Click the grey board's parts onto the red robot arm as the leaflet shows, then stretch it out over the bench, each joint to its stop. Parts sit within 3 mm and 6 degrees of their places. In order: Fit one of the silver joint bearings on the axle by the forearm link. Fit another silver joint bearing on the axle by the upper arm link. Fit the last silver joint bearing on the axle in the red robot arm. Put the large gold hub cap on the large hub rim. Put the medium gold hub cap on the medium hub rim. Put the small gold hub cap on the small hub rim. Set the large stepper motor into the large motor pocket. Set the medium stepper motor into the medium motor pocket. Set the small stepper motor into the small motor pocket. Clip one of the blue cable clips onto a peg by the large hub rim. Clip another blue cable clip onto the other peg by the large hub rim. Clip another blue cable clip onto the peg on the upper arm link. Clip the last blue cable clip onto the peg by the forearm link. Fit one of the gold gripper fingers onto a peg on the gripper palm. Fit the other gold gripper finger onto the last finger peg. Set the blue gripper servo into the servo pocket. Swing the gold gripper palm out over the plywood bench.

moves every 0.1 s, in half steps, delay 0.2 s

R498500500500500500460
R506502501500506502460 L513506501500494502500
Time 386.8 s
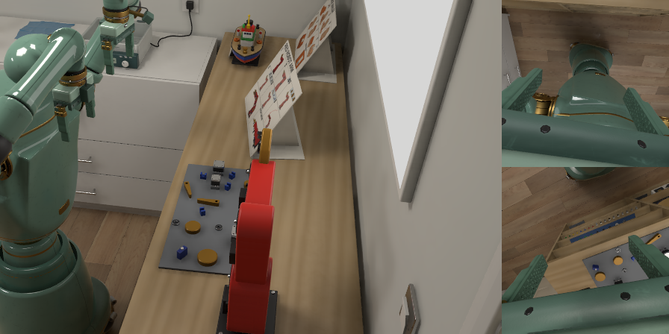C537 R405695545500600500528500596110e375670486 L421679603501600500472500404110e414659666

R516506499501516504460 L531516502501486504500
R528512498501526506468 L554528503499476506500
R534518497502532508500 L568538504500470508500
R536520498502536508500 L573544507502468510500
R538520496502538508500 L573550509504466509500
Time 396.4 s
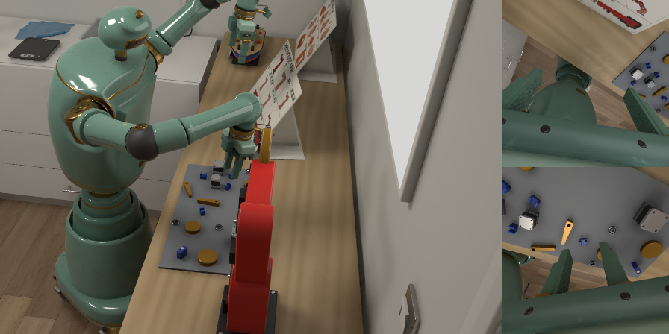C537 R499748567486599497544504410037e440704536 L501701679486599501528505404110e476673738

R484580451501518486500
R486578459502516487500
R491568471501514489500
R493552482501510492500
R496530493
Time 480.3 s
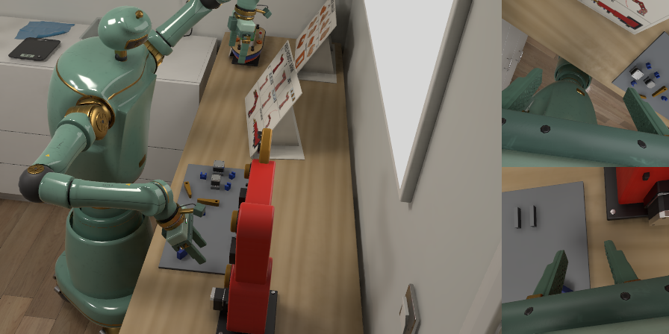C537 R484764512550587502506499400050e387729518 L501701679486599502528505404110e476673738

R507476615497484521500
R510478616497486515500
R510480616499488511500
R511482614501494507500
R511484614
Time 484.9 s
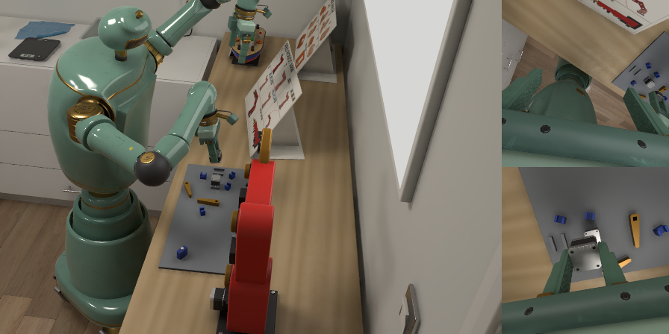C537 R488752599525597498490501401034e445720537 L501701679486599501528505404110e476673738

R484472387498504473500e383518432
R486474388498502473500e374516442
R487476387499502472500e364510456
R487476387499502472500e354504465
R489476386499504472500
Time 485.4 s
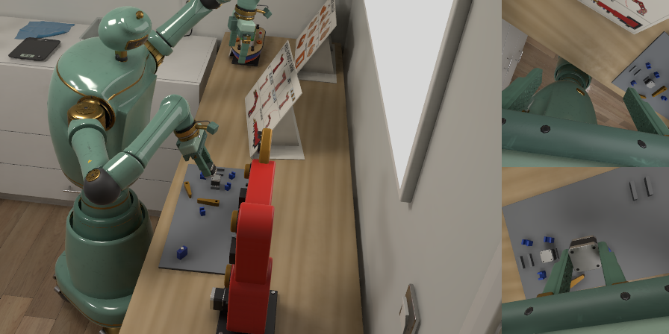C537 R485745569548588498488504401034e413723520 L501701679486599501528505404110e476673738

R490476387499502469500
R490478387499502469500
R491478386499502469500
R494476386501502467500
R497476386501502467500
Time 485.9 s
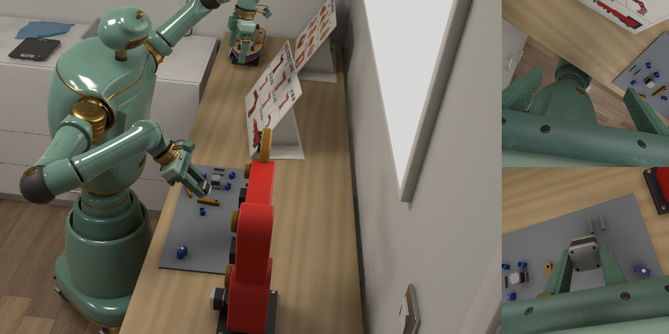C537 R482740539569572496488507401034e377719520 L501701679486599501528505404110e476673738

R497476386503502466500
R499476385503502466500
R502476382501502465500e480516507
R506474381501502465500
R511474385501502465500
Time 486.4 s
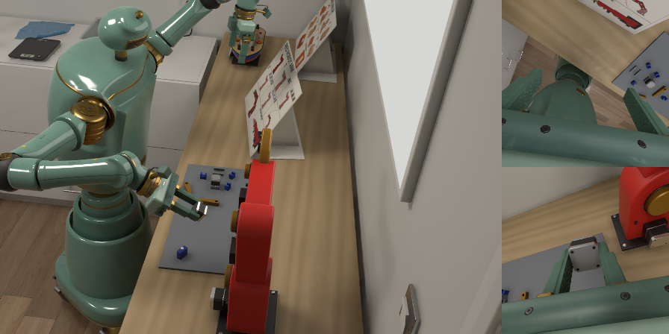C537 R482734509587549496489512401034e363717524 L501701679486599501528505404110e476673738

R517474385501502465500
R529474390500502463500
R540474399501500465500
R550478423501500467500
R555482450501502473500
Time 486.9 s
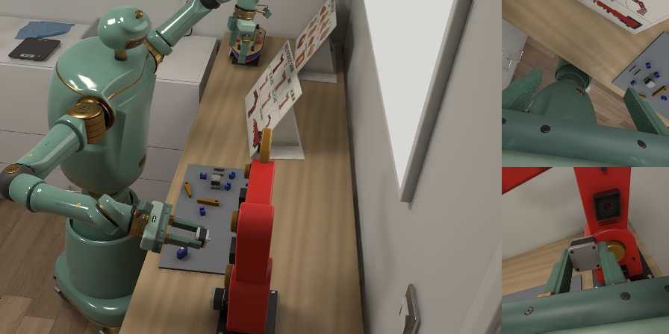C537 R487728480598519496493516402034e372723521 L501701679487599502528505404110e476673738

R543488476498502483500
hold
hold
hold
hold
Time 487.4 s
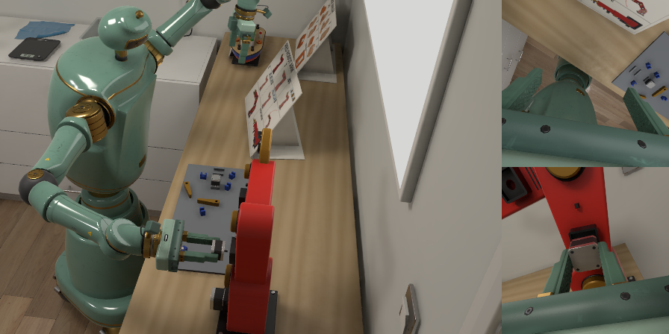C537 R495726472600507495494516401034e382723519 L501701679486599502528505404110e476673738

hold
hold
R503498503502500499500
hold
R500500503
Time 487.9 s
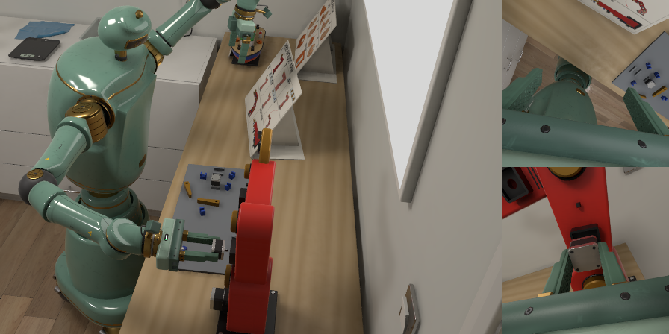C537 R496726473600506495494516402034e382723519 L501701679486599502528505404110e476673738

hold
R498498501
R501498502
R507498499
R514498498
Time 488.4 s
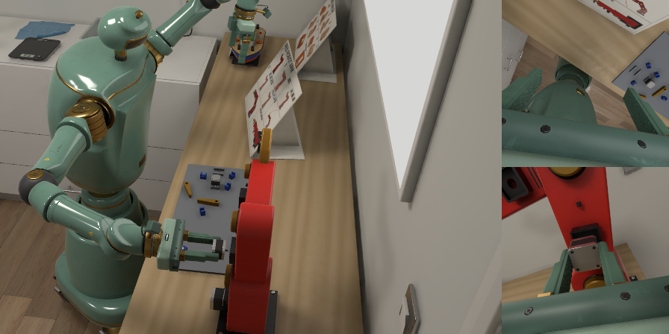C537 R496726473600506495494517402034e383723519 L501701679486599502528505404110e476673738

R514498498500498500500
R510496499
R503494495
R502490493
R502492496
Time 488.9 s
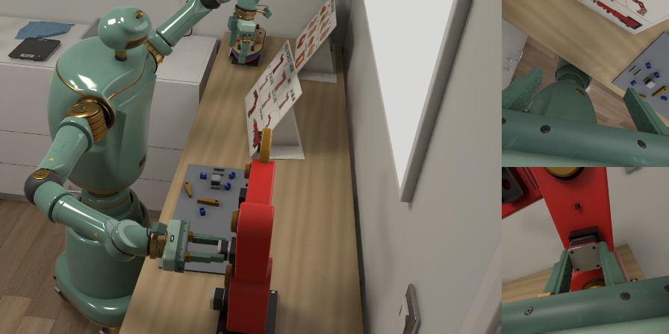C537 R499726472600507496495517402034e386722518 L501701679486599502528505404110e476673738

R503496497499502498500
R504496499498508494500
R504498502498512491500
R501498502499510493500
R498498501500508494500
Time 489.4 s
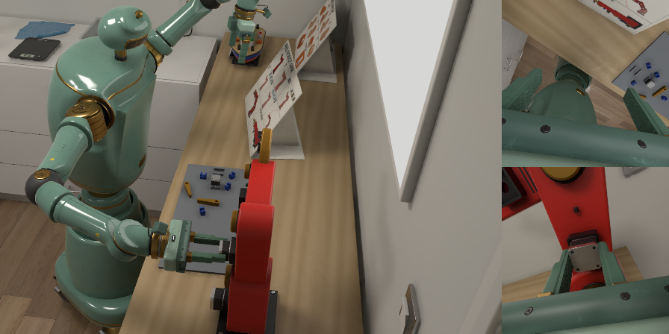C537 R500726472600504492492516402034e386723518 L501701679486599502528505404110e476673738

R497500503
hold
R500498503
hold
R501498502
R506498500
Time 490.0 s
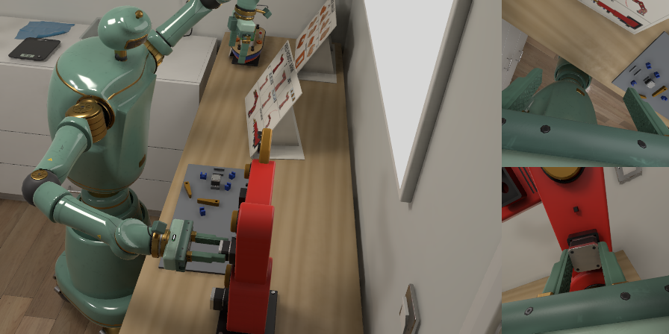C537 R500726472599502489489516402034e385723518 L501701679486599502528505404110e476673738

R513498500
R520498499
R526498499
hold
R520498499
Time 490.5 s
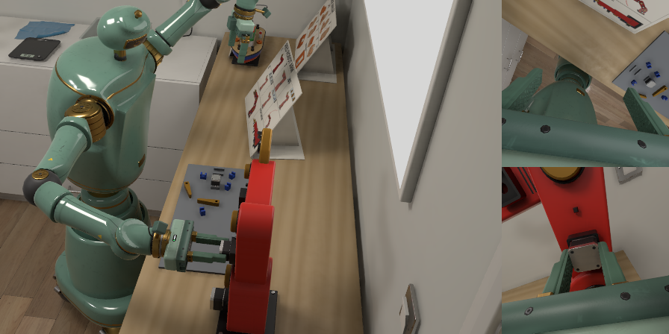C537 R500726472599502489489516402034e386723518 L500701679487599502527505404110e476673738

R511498498
R503498500
R496498501
R493498504
R493498504
